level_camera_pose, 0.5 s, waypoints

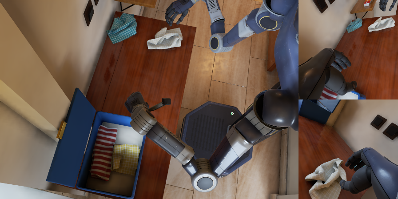R 155 1131 891, -31 91 -26, -80 -40 -44, 38, tips 15 20 125, 21 73 125, 4 73 125, -12 74 121, -27 76 109. L -3 1023 384, 21 97 12, 50 0 -87, 42, tips 15 -18 124, 21 -75 125, 4 -76 125, -13 -76 122, -28 -77 109. Base. Camera 1233, 2 93 37, 100 -2 0
R539783473469591474420460456038t500500500i500500500m500500500r500500500l500500500 L499756346521597512550500413042t500500500i500500500m500500500r500500500l500500500 B500500500

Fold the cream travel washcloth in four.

R535789476457586471426448457038 L508759358523587544585504448042
